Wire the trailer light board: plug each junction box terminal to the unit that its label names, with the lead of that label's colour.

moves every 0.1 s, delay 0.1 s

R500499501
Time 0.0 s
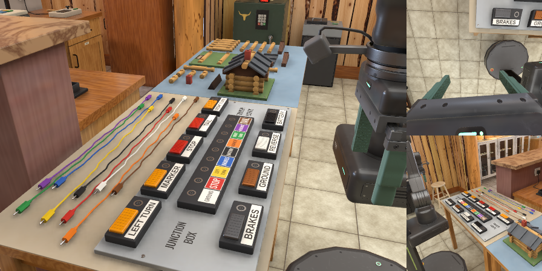C527 R552563348500600500517500599110e600458412

B505500496
B518499485
B534497472
B544496464
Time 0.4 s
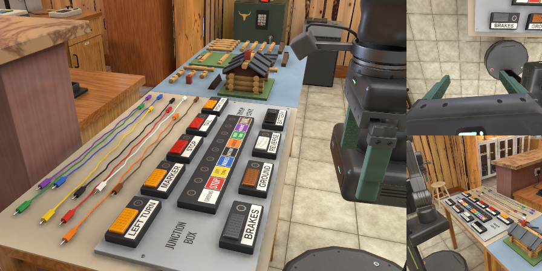C527 R542562353500600500521500598110e591458415

B544496463
B535497470
B519499484
hold
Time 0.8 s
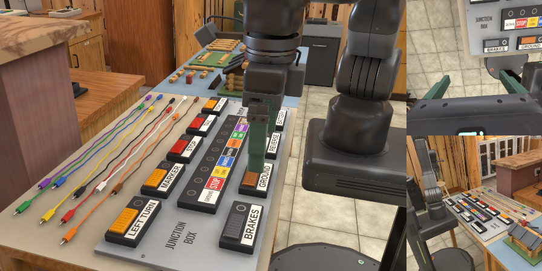C527 R518563365501600500530500595110e575458423

hold
hold
hold
hold
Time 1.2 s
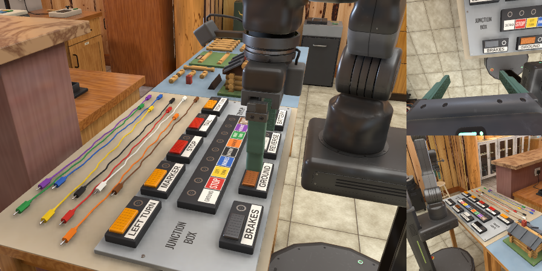C527 R520562364500600500530500596110e575458422

R500500501
hold
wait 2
R500502501
R500509501e500509499
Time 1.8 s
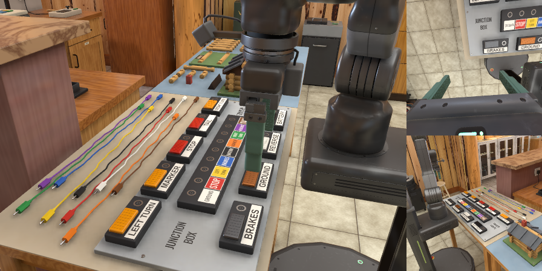C527 R520563364500600500530500596110e575458422

R500518501e500518500
R500523501e500523499
R500525501e499522498
R501522501e499521499
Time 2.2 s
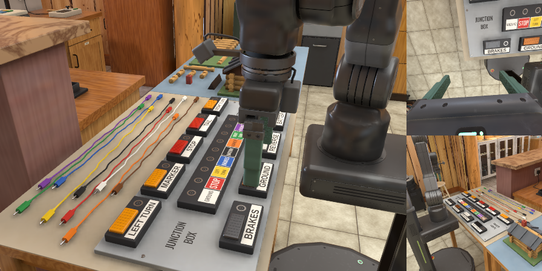C527 R520571364500600500530500596110e575467422

R501518501e500520501
R500513501e502519503
Re501511502
hold
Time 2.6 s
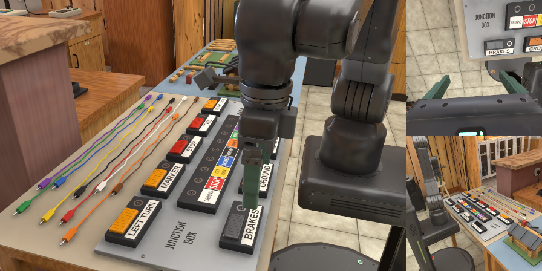C527 R520579365500600500530500596110e575474423

hold
hold
hold
R495501508500501500460
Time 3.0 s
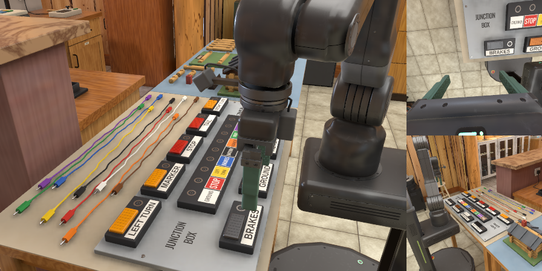C527 R520579365500600500530500596110e575474422

R488502517499502500460
R481504526496506501460
R477505532494510502500
R472507538491517502460
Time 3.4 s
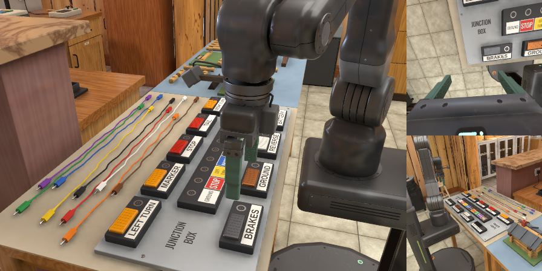C527 R512580374499600495538505592083e574473427

R468508543487523502460
R465509547485527501460
R464510548484528500460
R464511548483528498474
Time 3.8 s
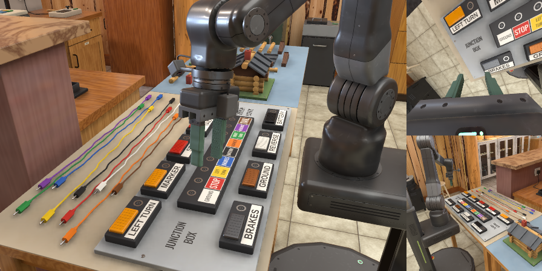C527 R497585394493597475569523568029e570472435

R464512548482527496500
R464513547482526495500
R464514546482526494500
R464516546481525492500
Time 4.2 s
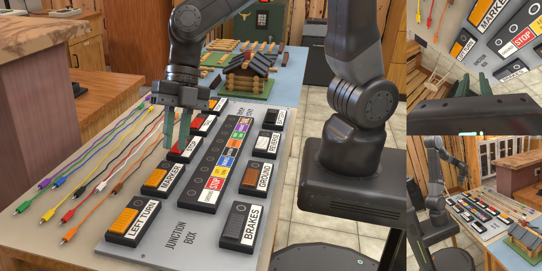C527 R480590414486587453592530527021e557475442

R464518546481524491500
R465520545480523489500
R466522543480522488500
R467526540482519488500
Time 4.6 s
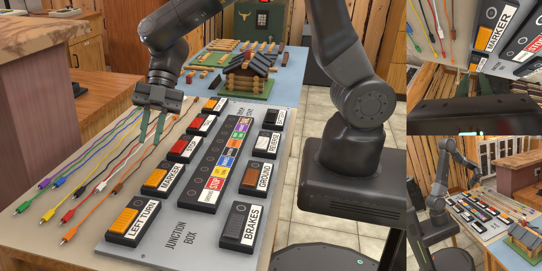C527 R464599433480573435598515486021e536485455

R469530535484515490500
R475532526489510494500
R482532517495505497500
R490527508
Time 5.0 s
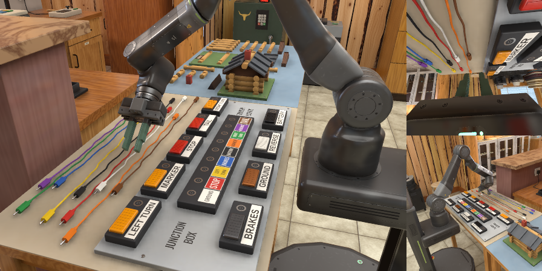C527 R453613445477564427595500470021e519499467

R495522502
R499512500
hold
R501499500
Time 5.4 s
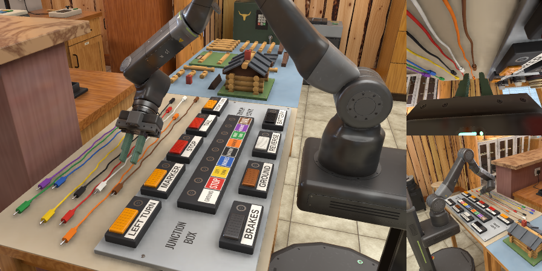C527 R451619446477564427595500470021e515504468

hold
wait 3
R501498499
hold
hold
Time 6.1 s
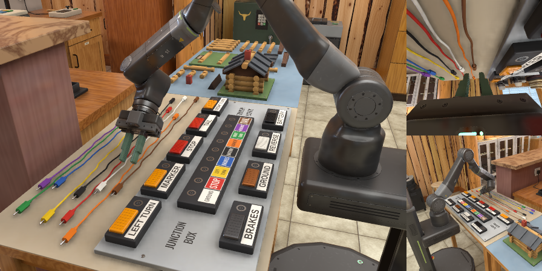C527 R451619445477564427595500470021e515503468

hold
R497504487
R493509474500499500500
R492513469
R493515472499499500500
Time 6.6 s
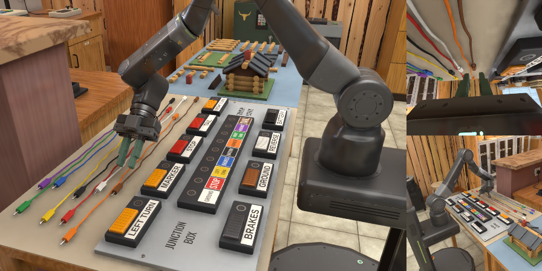C527 R449622438477564427596500470021e512506463

R495515481
R498513490500500500500
R504506495
R508502497
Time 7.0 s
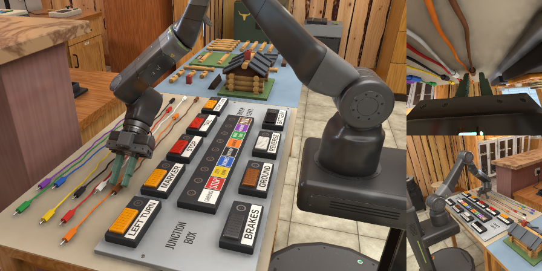C527 R447628431478564426596500471021e508510460

R507503498
R503505499
hold
R501501500
